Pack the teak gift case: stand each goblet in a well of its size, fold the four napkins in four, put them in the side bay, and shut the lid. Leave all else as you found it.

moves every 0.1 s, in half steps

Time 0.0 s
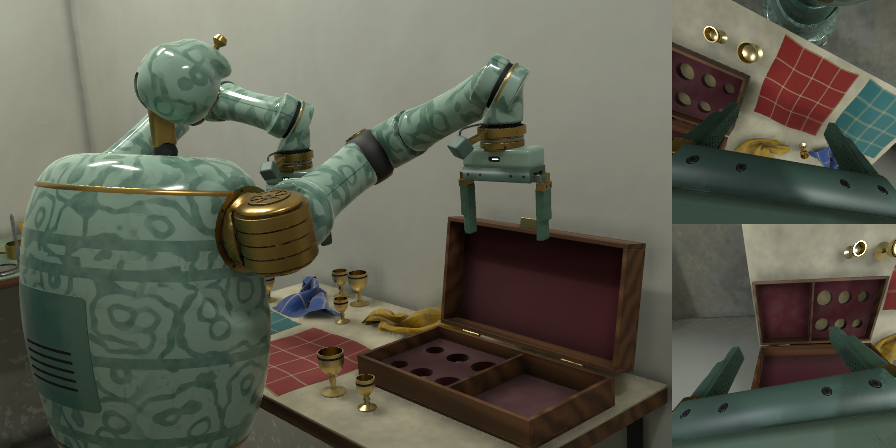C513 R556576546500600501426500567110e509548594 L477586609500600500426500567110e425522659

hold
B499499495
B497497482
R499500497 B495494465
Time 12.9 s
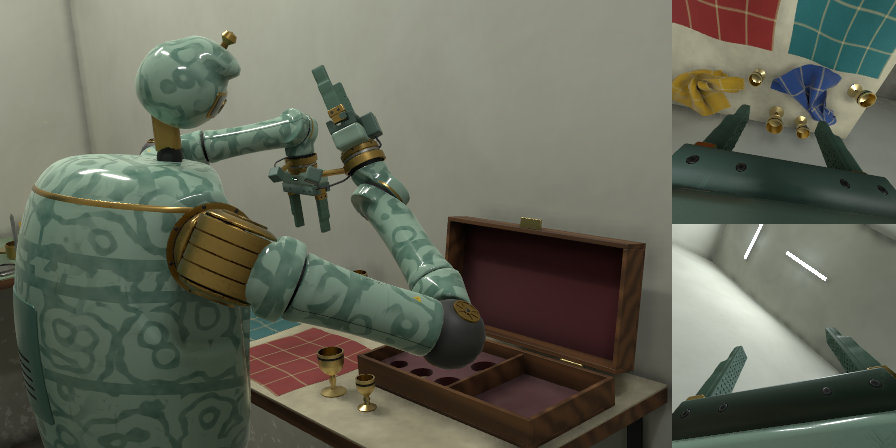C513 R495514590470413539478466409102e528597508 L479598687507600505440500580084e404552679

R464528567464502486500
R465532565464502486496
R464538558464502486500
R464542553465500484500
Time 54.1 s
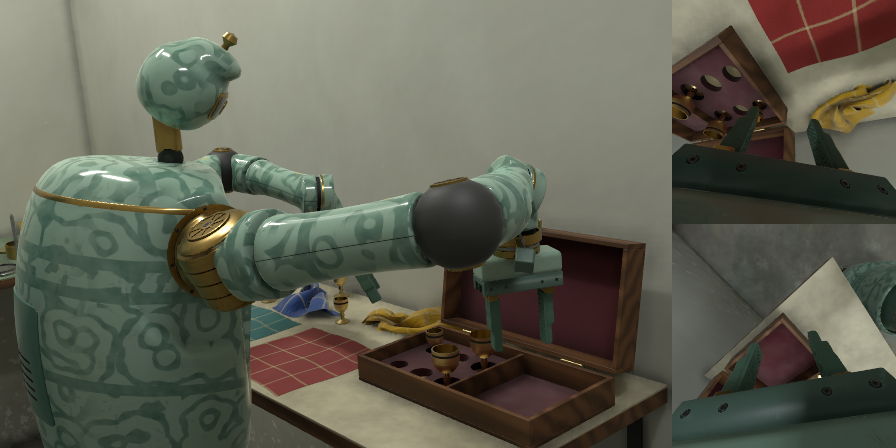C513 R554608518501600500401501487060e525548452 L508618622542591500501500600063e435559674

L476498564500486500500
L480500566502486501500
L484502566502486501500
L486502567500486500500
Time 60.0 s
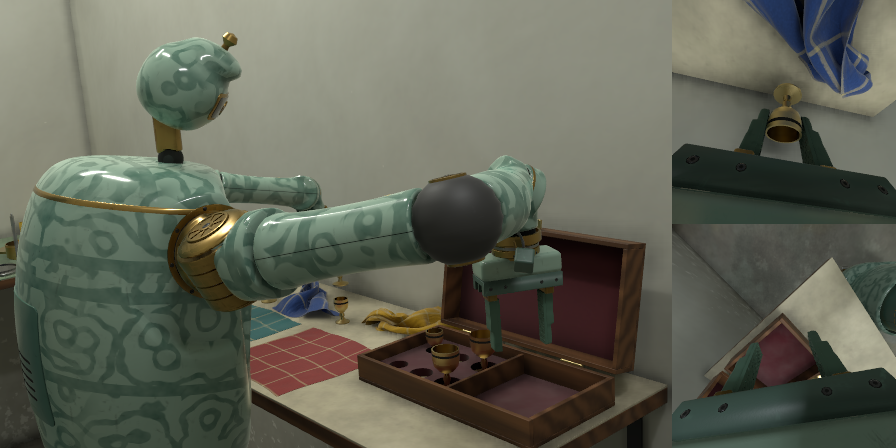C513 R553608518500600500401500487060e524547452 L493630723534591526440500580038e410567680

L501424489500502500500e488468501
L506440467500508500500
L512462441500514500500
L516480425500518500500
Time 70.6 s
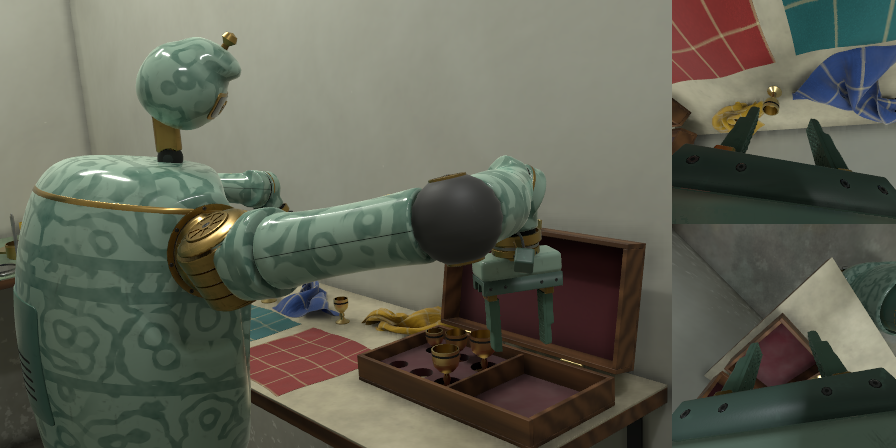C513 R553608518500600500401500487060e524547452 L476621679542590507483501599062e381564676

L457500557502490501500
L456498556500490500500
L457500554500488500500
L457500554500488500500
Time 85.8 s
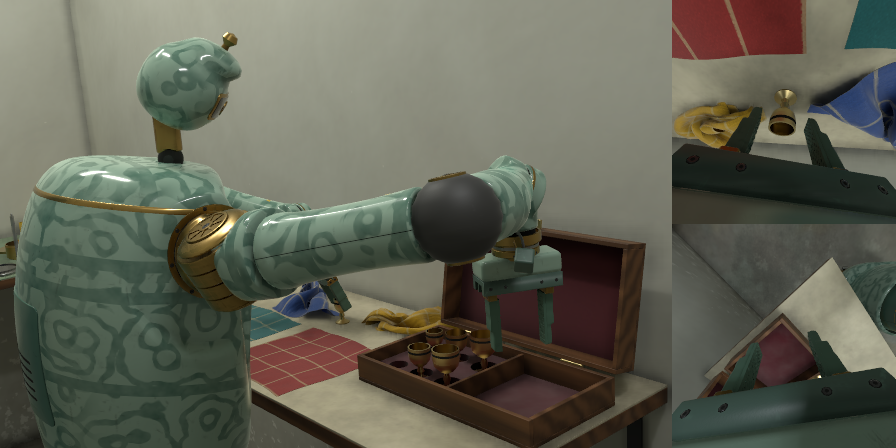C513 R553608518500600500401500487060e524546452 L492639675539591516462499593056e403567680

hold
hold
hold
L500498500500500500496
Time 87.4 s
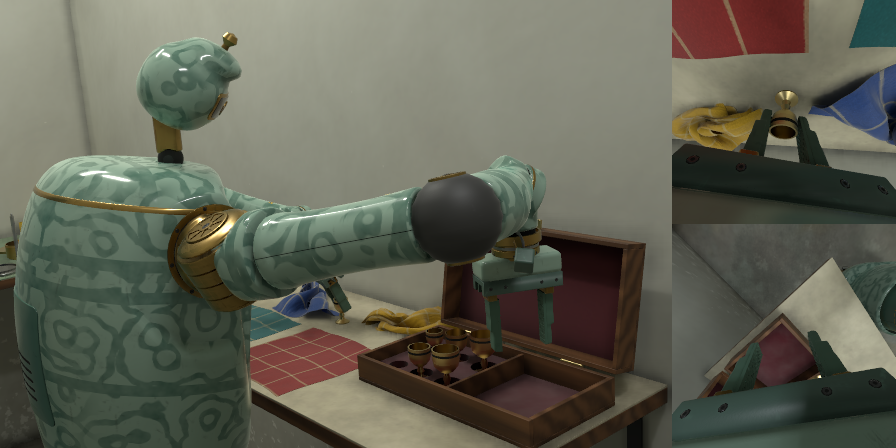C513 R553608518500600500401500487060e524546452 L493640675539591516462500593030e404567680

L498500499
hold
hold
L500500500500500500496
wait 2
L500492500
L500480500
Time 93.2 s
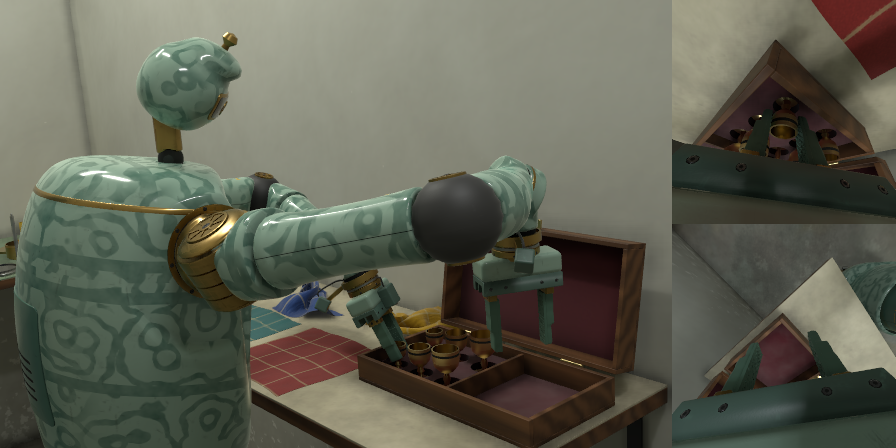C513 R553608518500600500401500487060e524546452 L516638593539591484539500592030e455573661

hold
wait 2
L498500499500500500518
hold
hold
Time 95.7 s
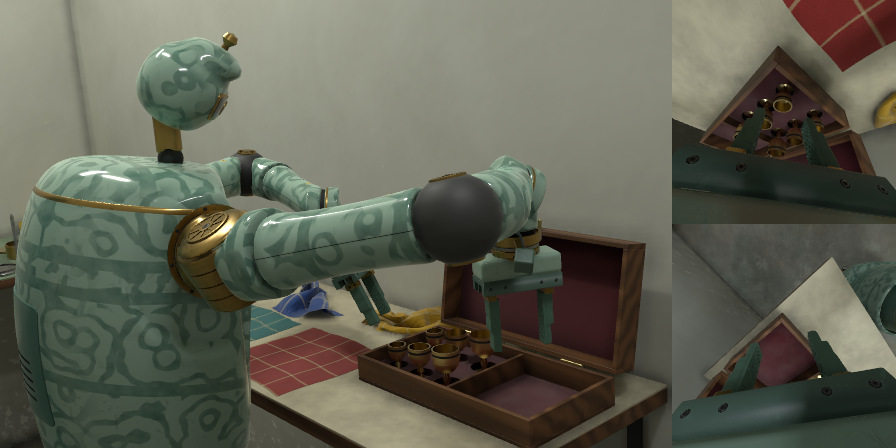C513 R553609519500600500401500487060e524546452 L508621597539591484538500592048e449561667

B485518516
B478527523
B472534529
L496498500 B469537532
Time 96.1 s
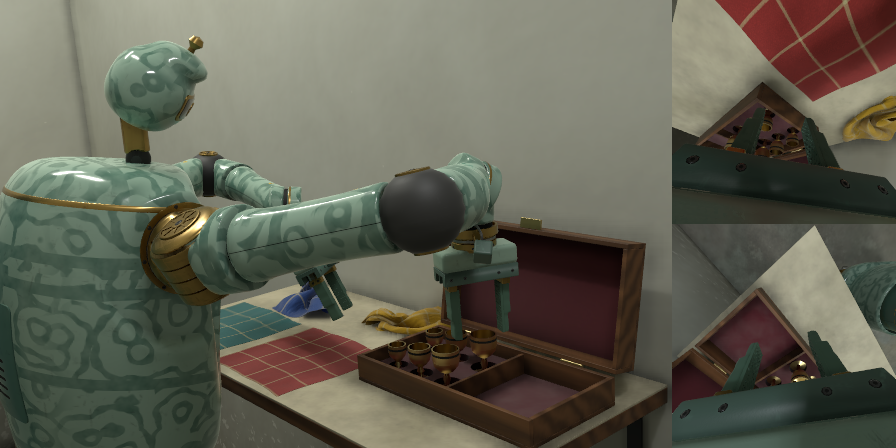C513 R539608536500600500402500479060e517546465 L489621610540591487531500595048e428561674

B468538533
B470535531
B474530527
B481523521
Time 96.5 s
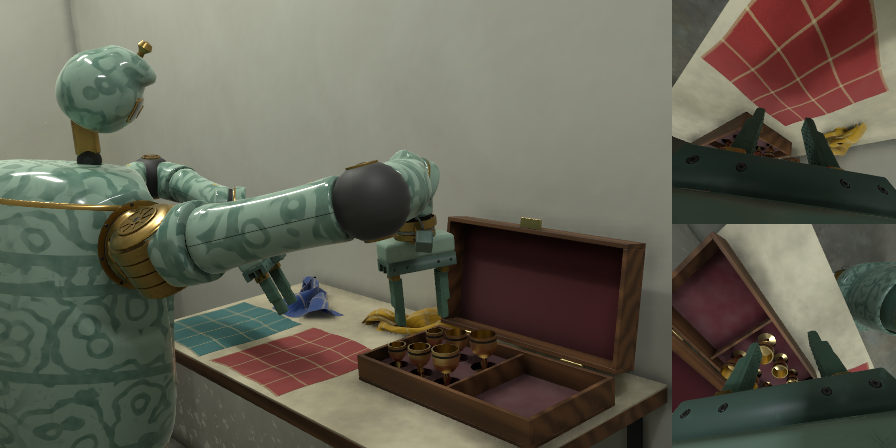C513 R521608554501600500404501471060e505546482 L464621623541590490523500597048e397561682

B488514513
hold
hold
hold
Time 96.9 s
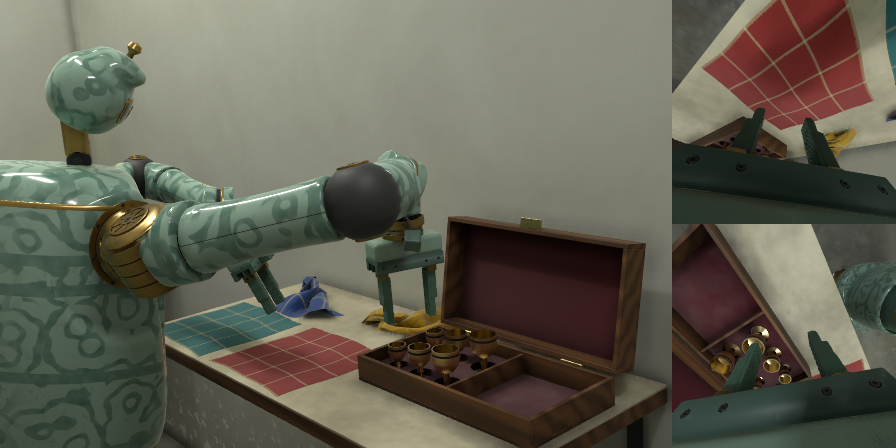C513 R519608556500600500405500470060e502546486 L461621625541591491522500598048e390561683

hold
hold
hold
hold
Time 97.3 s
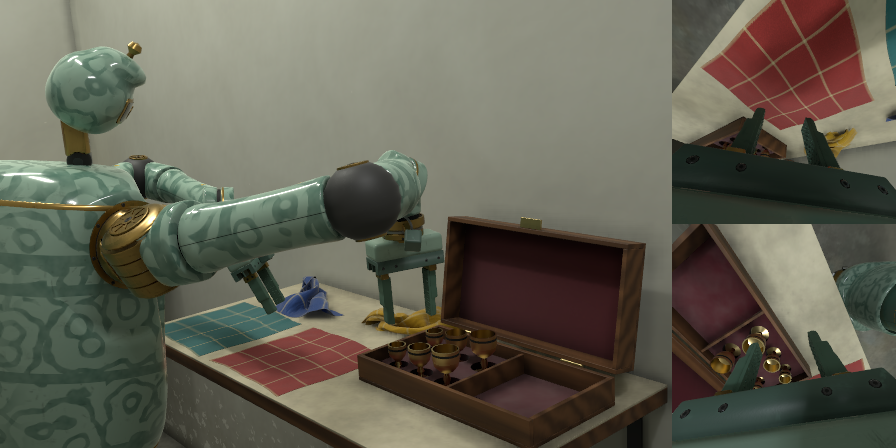C513 R519608556500600500405500470060e502546486 L461621625541591491522500598048e390561683

R495500509 L502500505502502501500
R491500522500498500496 L503500515503506504500
R485502542500494500500 L506500528504514506500
R478506561500492500492 L511502539506520510497
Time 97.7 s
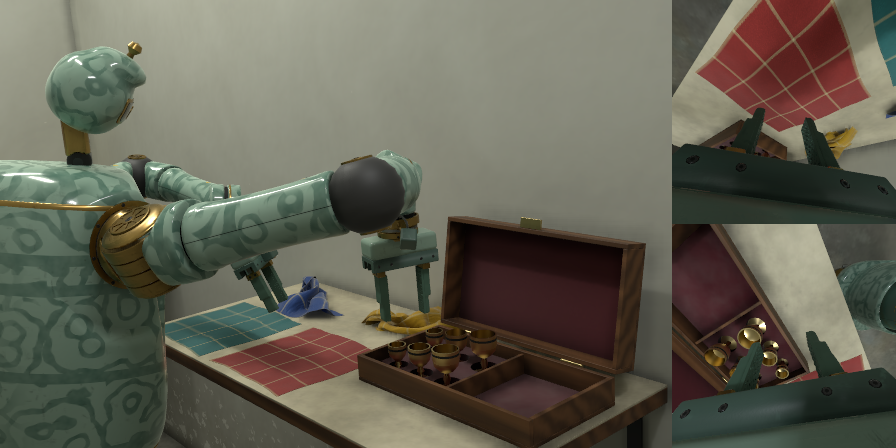C513 R516609562500600500406500467052e503545490 L462622629537592490529499596048e389561683

R472506576500492500500 L514502552509524513500
R470506586500490500496 L517502558511526514500
R468508589502488501500 L516502560511528514500
R468510589502490501496 L516504560511528514500
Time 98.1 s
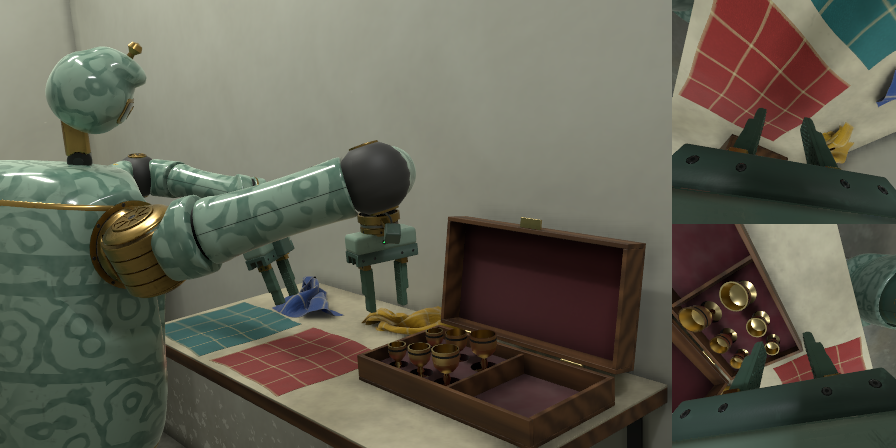C513 R510611581500600500408500460044e507543507 L466623642525596490547496588045e390560683

R470514590500490500500 L518504561511528514500
R474520590500488500500 L519508559511528514500
R482530587502486501500e495512589 L517512549511528514500
R490540585503486499500e493526584 L516516539511526514500
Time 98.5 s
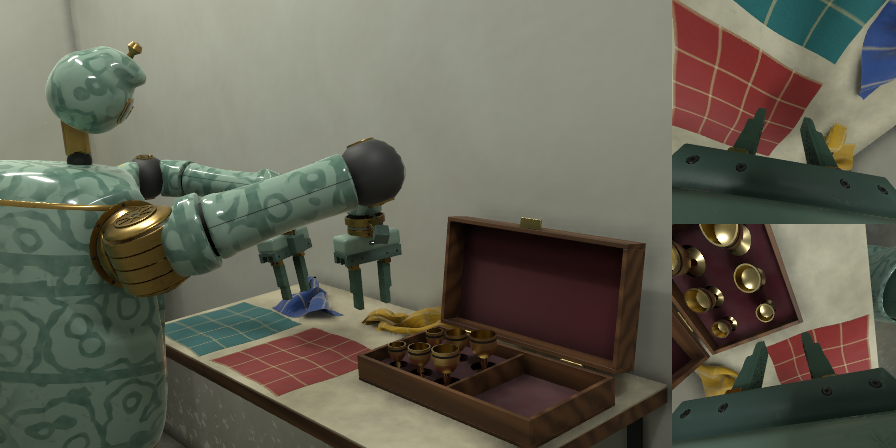C513 R505616600499600499412499452044e507545527 L470625653513599493565497576045e394561681

R497548581503484499500e490536580 L515518532511524514500
R499554576500484500500e487546579 L516522531510522512500
R504550567501486498500 L516520526508520511500
R504544558503488499500 L511516522506518510500
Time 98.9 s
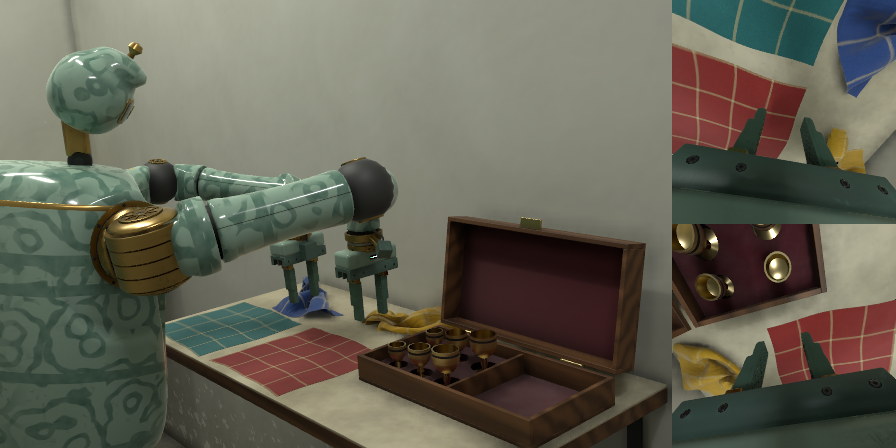C513 R505627615499600499418499443044e504553544 L473629660503600498576499564045e401563677

R504530540503490499500 L508510515505514507500
R503518524501494498500 L504506509504508505500
R502508510
R499502502 L500500500
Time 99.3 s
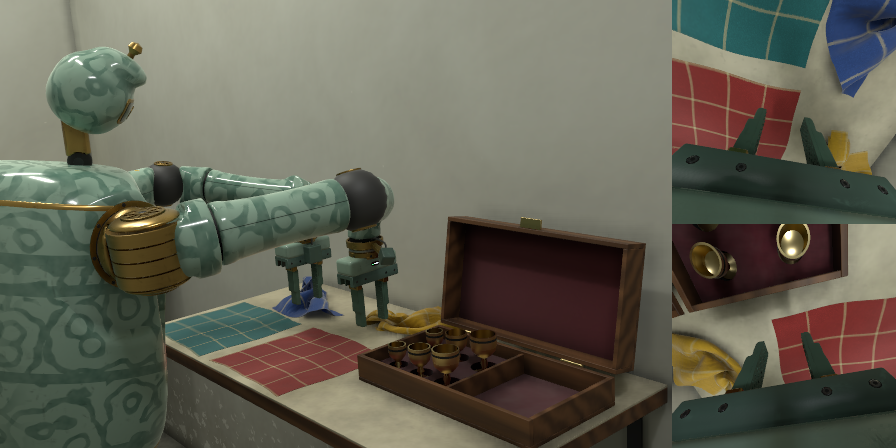C513 R505631620500600500420500440044e501558550 L474631661500600500580501560045e404564675

hold
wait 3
R501498498
hold
R500498500
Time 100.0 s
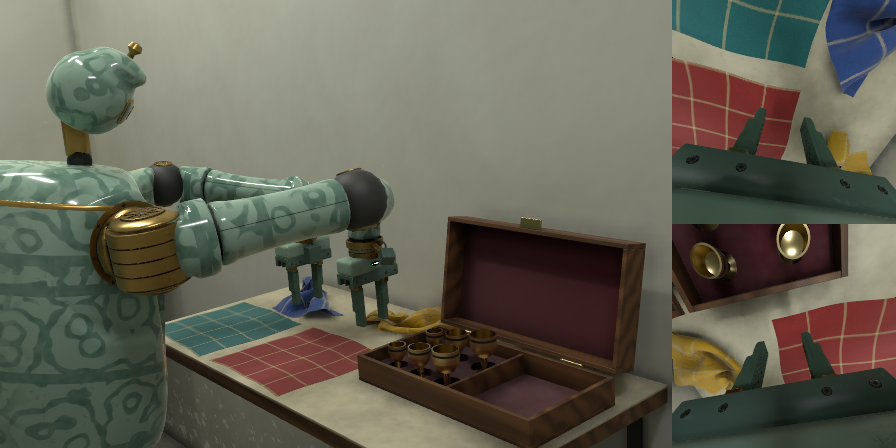C513 R505631620500600500420500440044e502558550 L474631661500600500580500561045e404564675

hold
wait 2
R498504499 L498504499
R498510499500500500497 L497510501500502500496
R498522499 L496522503
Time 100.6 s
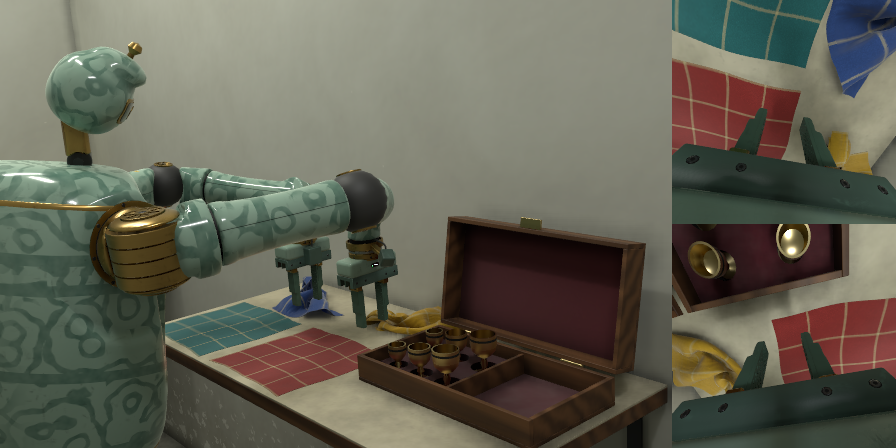C513 R505632620500600500420500440041e501559550 L474632661500600500580500560041e404565675

R496532500 L498532504
R494542499500498500500 L496544503
R496546500502498501497 L496546503501500498496
R496544500 L496544503
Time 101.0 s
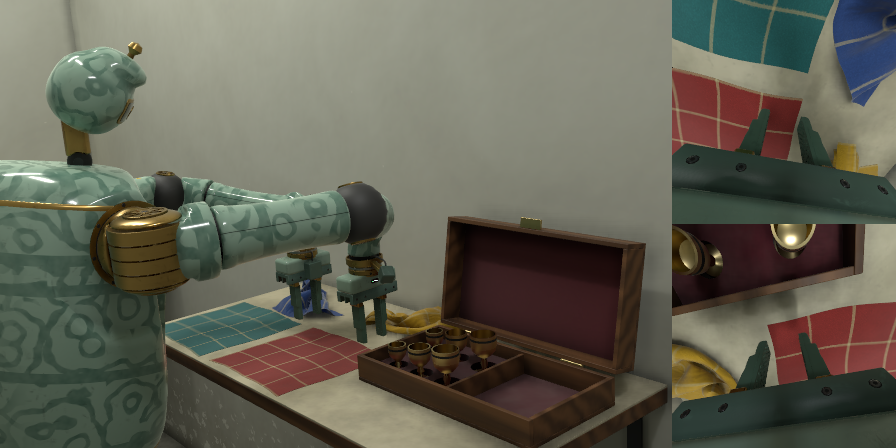C513 R505640620500600500421500439038e501564551 L473641662500600500580500560037e404570675

R496538500 L496536503
R496528500 L497528501
R498514499 L499516502
R498506499 L498506499
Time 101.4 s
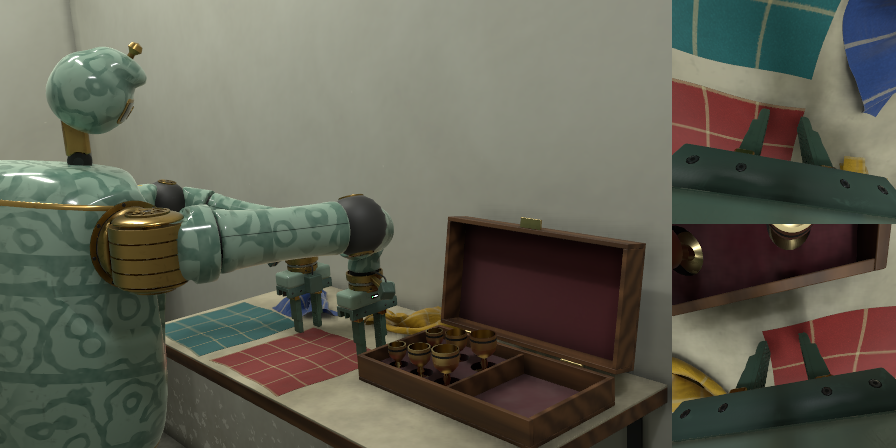C513 R504647620499600500420500439038e501568552 L473647663500600500580500560037e404574674

hold
hold
hold
L500500500
R500502500 L500502500
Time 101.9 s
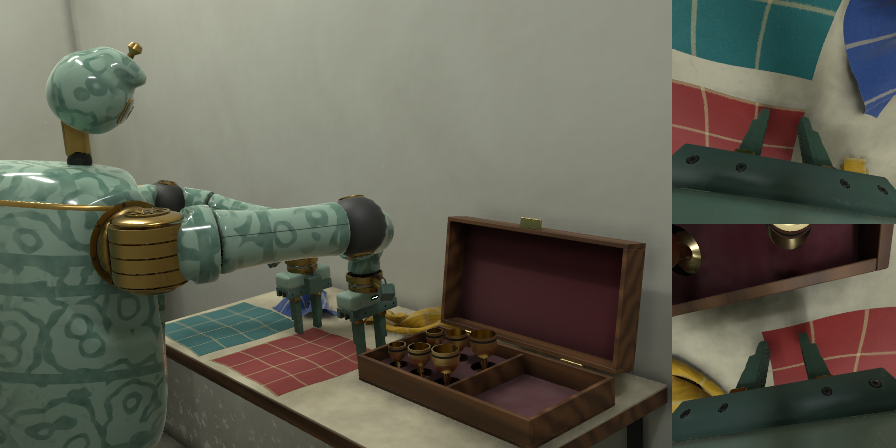C513 R504647620500600500420500439038e501568552 L473647663500600500580500560037e404574674

R500504500 L500504500
R498506499 L500504500
R498504499 L498506499
R498504499 L498506499
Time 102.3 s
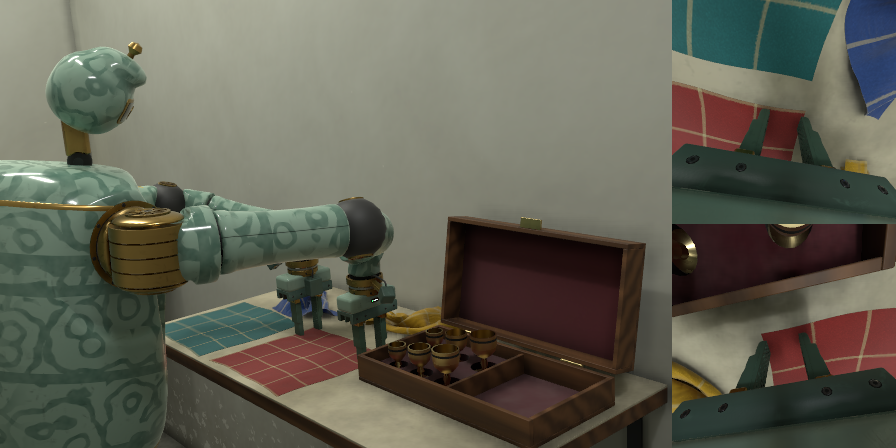C513 R504648620500600500420500439038e501569552 L473648663500600500580500560037e404575674

R498506499 L498506499
R498508499500500500497
L498508499
R500506500
hold
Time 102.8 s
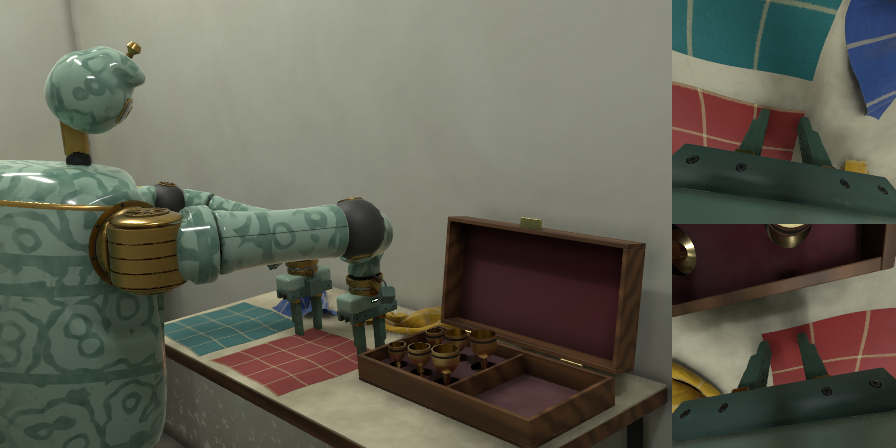C513 R504648620499600500420500439035e500569552 L473648663500600500580500560037e404575674

hold
L498506499
R500506500497500501503 L498506499499500502500
L498506499498500504500
R500504500500500500497
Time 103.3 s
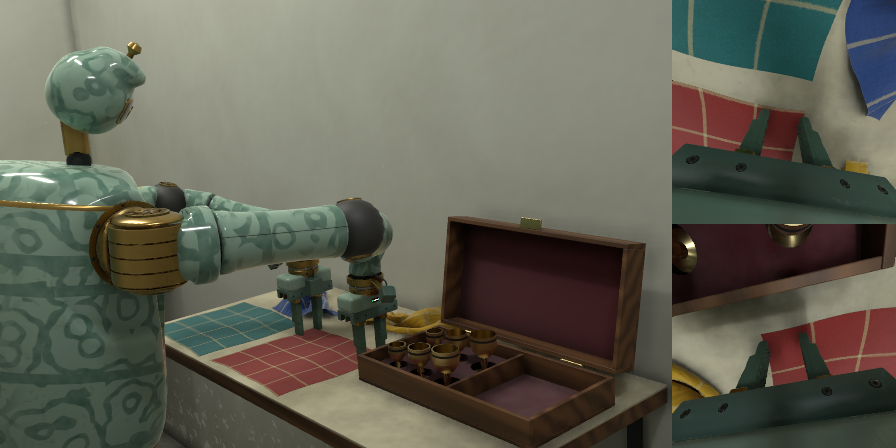C513 R504648620499600499420498439038e500570553 L473648663499600499580501560037e404575674

hold
hold
R499506497
hold
hold
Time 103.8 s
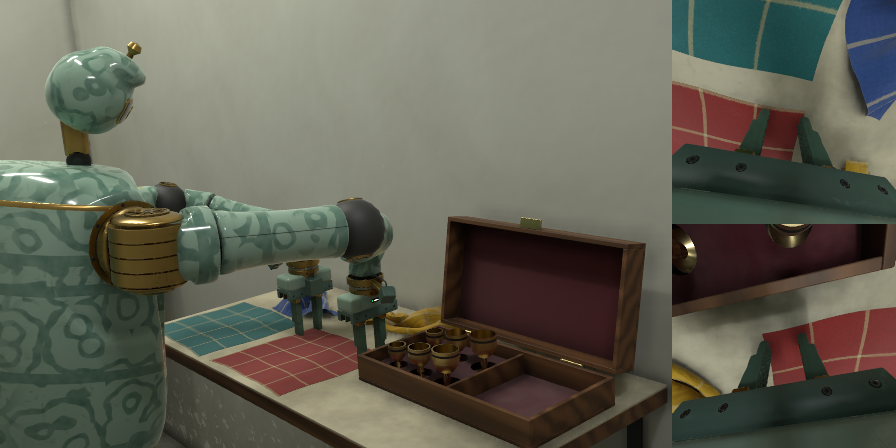C513 R504648620499600500420499439035e500570552 L473648663499600499580501560037e404575674

R500506500499500502503
hold
hold
R499506497498500499497
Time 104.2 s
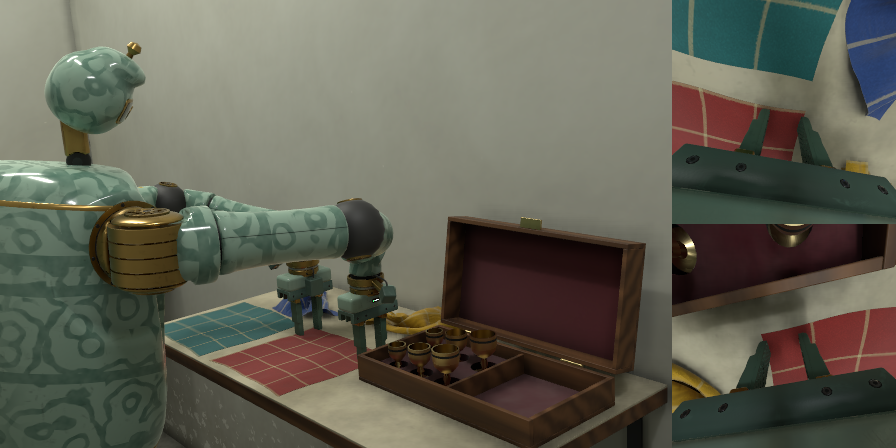C513 R504648620498600500420498439037e500570552 L473648663499600499580501560037e404575674

hold
hold
R499506497500500500497 L498506499500500500494
hold
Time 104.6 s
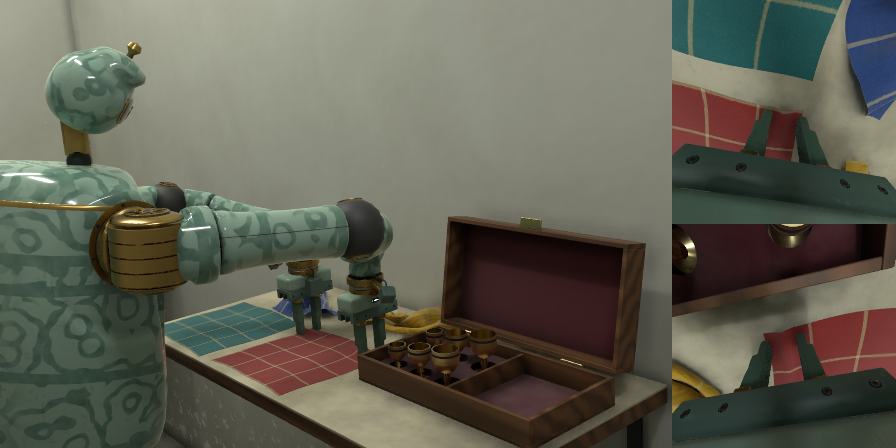C513 R504648620499600500420499439032e500570552 L473648663500600500580500560031e404575674

hold
L498506499499500502500
R500506500500500500494 L498506499499500502495
hold
R501506498497500501496 L498508499500500500495
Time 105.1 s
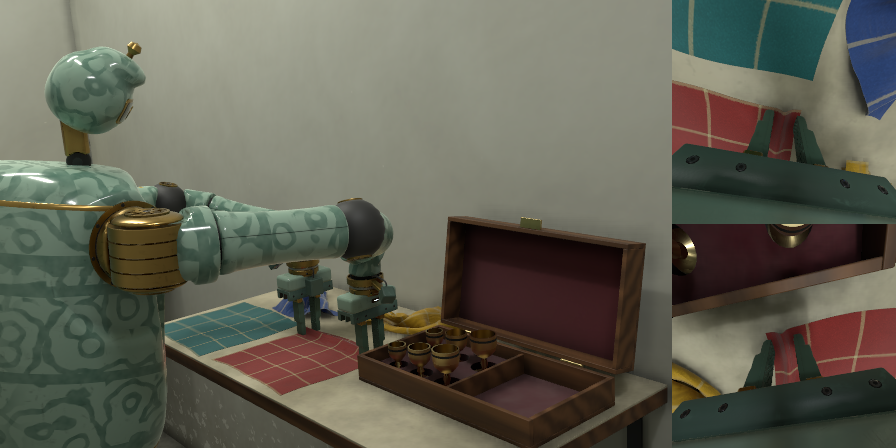C513 R504648620499600500420499439026e500570552 L473648663499600499580501560027e404575674

hold
R498506499500500500494 L497506501499500502495
hold
R499508497500500500492 L498506499500500500492
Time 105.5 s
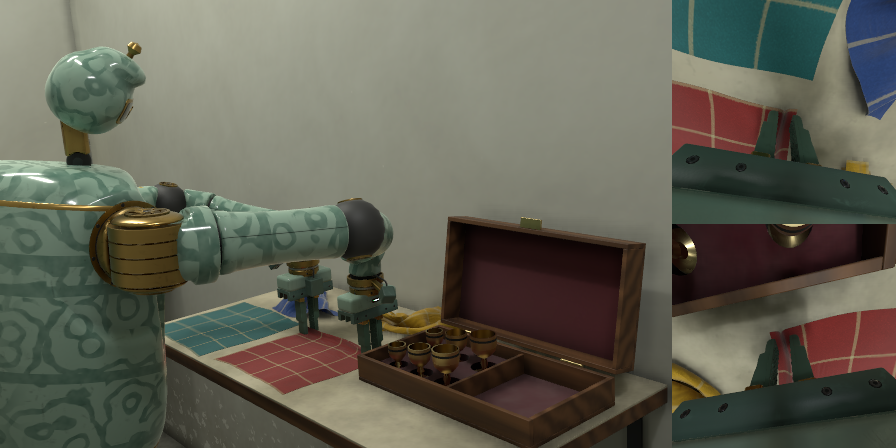C513 R504648620499600500420499439016e500570552 L473648663499600499580501560017e404575674

R499506497498500499492 L498506499500500500492
R499506497498500499495 L497506501499500502495
hold
R500508500499500502500
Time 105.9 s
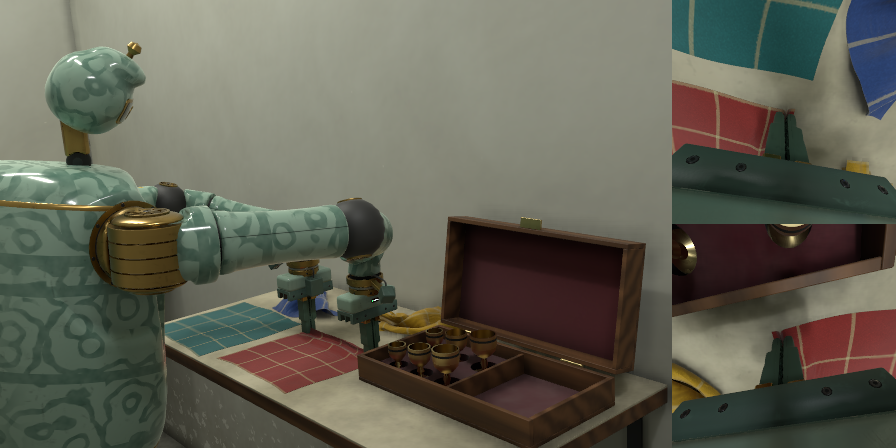C513 R504648620499600500420499439002e500570552 L473648663499600499580501560002e404575674

hold
R501506498
hold
hold
R498502499501500498500 L497504501501500498500
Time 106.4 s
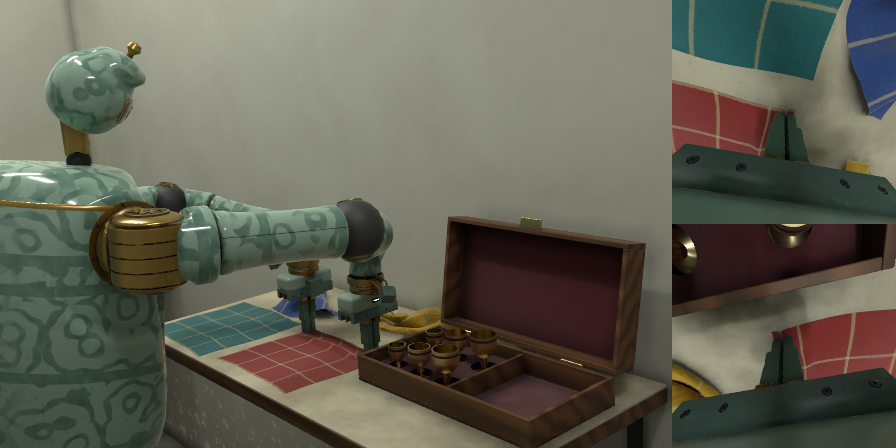C513 R504648620498600499421498439002e500570552 L473648663499600499580501560002e404575674

R496498498502500496500 L496498498
R496486495503500495500 L493488496505500496500
R492474494505500494500 L491476495506500492500
R488468492507500490500 L488468492507500490500
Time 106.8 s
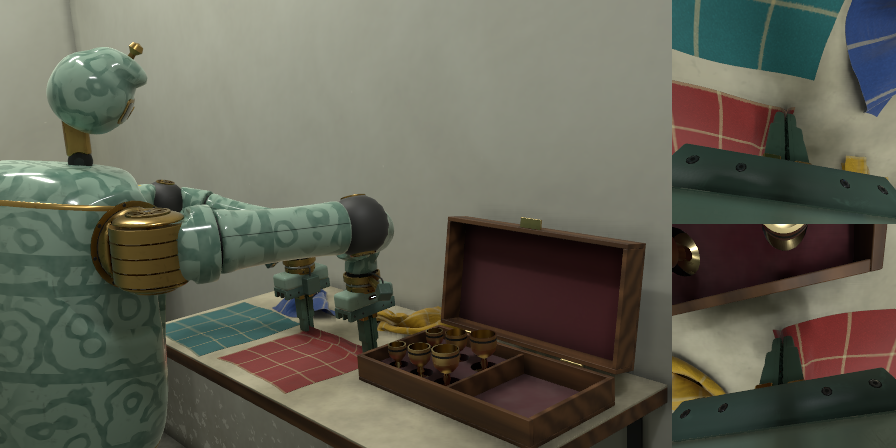C513 R503646620502600502421503439002e502567550 L472646662503600502580496560002e402573676

R483468489507500490500 L485466490507500490500
R482468486507500490500 L481468488507500490500
R480468486507500490500 L479468485507500490500
R479472485508500488500 L477472484507500490500
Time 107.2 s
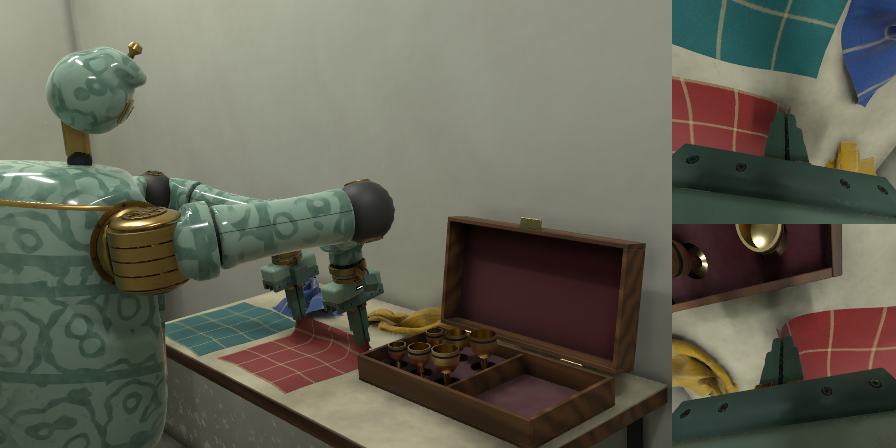C513 R500640617509599507421511440002e504561545 L469640660510599507580488559002e396569680

R476474485507500490500 L477474484507500490500
R472478484507500490500 L475478483506500492500
R472478481507500490500 L473478482506500492500
R472482481507500490500 L470482480507500490500
